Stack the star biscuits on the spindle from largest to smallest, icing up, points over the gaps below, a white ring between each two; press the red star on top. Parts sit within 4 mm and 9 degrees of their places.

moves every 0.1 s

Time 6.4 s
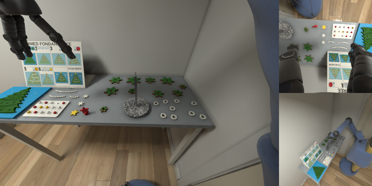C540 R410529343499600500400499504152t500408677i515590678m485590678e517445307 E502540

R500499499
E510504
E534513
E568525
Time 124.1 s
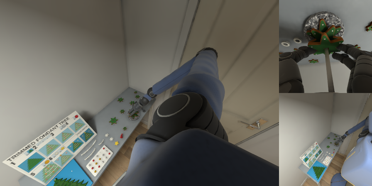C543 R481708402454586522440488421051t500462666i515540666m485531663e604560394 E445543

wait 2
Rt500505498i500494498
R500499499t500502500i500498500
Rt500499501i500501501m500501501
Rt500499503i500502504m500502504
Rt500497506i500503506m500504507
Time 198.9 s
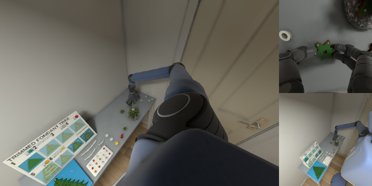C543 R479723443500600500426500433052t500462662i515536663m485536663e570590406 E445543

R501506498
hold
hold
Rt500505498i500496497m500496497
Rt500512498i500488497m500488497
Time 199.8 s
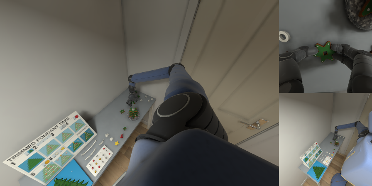C543 R479725443500600500426500433041t500465660i515525660m485532661e569591406 E445543

Rt500504498i500502499m500493497
R500499499t500506498i500499500m500494498
hold
hold
Rt500505498
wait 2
R500498499
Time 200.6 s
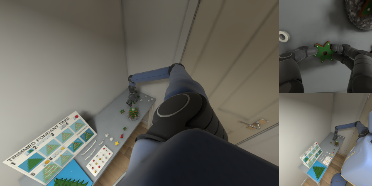C543 R479725443499600500426500433040t500466659i515526659m485531660e569591406 E445543

R500497499
hold
R500496498
R500495498
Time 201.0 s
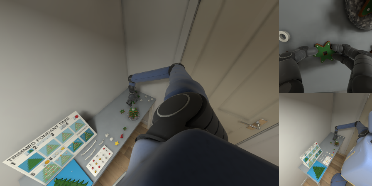C543 R479725443500600500426500433040t500466659i515526659m485531660e569590406 E445543

R500494499
R500494499
R500492498
R500487498
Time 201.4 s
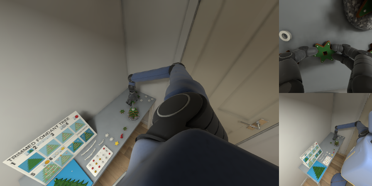C543 R479723442500600500426500433040t500466659i515526659m485531660e570589406 E445543

R499479497
R496464493
R493449488500499499500e504481503
R491438482t500507497i500496500m500491499
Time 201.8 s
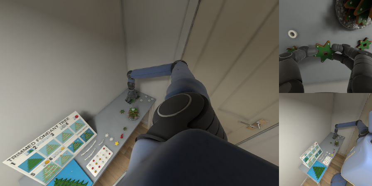C543 R477709440500600501426500433040t500466659i515526659m485531660e573584406 E445543

R491434476499499500500
R494434469499498500500
R496438466t500506498i500496499m500490497
R500455470499499499500
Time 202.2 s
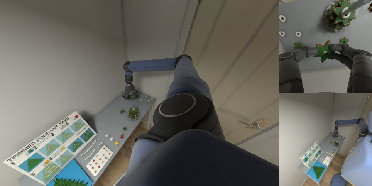C543 R474685430499600501427500431036t500468658i515522659m485531662e578575406 E445543

R501471476499499499500
R502481479e502493500
R502481479499499499500e504488500
R502480479e505485500
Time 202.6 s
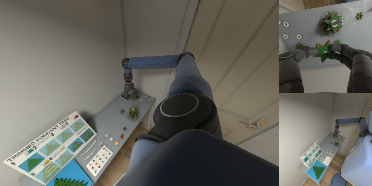C543 R475672420500600501428500430035t500468658i515521659m485531662e579570406 E445543

R505481470499499500500e507482499
R509482457499498500500e511483497
R511486456i500498499m500490495e512488496
R508493467e508495497
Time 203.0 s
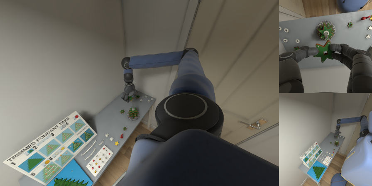C543 R477665405499600501430500429035t500468658i515521659m485531662e583564406 E445543

R504498482e505499498
R501500493e502501499
Re500498500
hold
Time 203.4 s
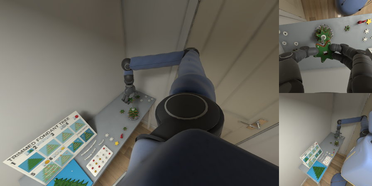C543 R478666401500600500430500429035t500468658i515521659m485531662e583563406 E445543

hold
hold
R501498498
Rt500505499m500489495
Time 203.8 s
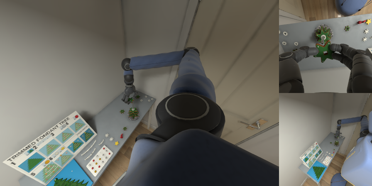C543 R478665401500600500430499429035t500468658i515521659m485531662e583563405 E445543

R501498498
hold
hold
R501499498
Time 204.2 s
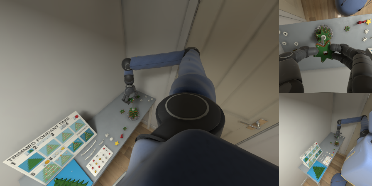C543 R479665400499600500430499429035t500468659i515521659m485530662e584563405 E445543

R507501497496500503500
R513503496492501507500
R515505496492501508500
R513507496493501507500
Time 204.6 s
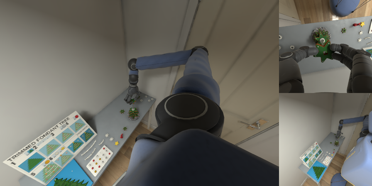C543 R483668399491599490430487430035t500468659i515521659m485530662e593560401 E445543

R506511497
R501515499
R499517499
R500517499
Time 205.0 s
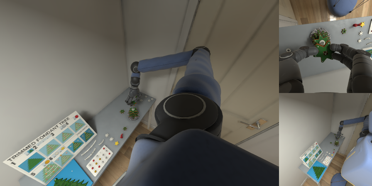C543 R484675399489599488430484431035t500468659i515521659m485530662e596560399 E445543

R501517498500500501500
R501519498
R501526498
R501534498
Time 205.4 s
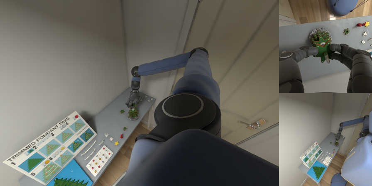C543 R484683399489599488430483431035t500468659i515521659m485530662e594562400 E445543

R501532498
R501526498
R501518497
R501511498
